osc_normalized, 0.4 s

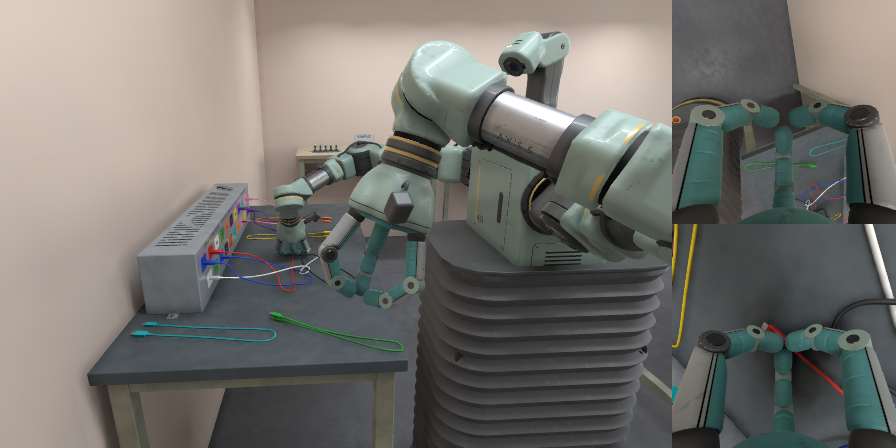R 549 -418 5, 1 -50 -87, -2 87 -50, 5, tips 0 -10 133, 10 5 133, -9 5 133. L 419 410 269, 36 13 -93, 87 32 38, 12, tips 0 14 132, 12 -7 132, -12 -7 133. Base. Camera 459 829 487, -4 -95 -30, -100 4 -2

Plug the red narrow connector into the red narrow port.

[0.000, 0.003, -0.006, 0.000, 0.000, 0.000, 1.00, 0.000, 0.068, -0.072, -0.102, -0.063, -0.105, 0.105, -0.063, -0.105, 0.000, 0.000, 0.000, 0.000, 0.000, 0.000, 0.82, 0.000, 0.000, 0.000, 0.000, 0.000, 0.000, 0.000, 0.000, 0.000, 0.000, 0.000, 0.000]
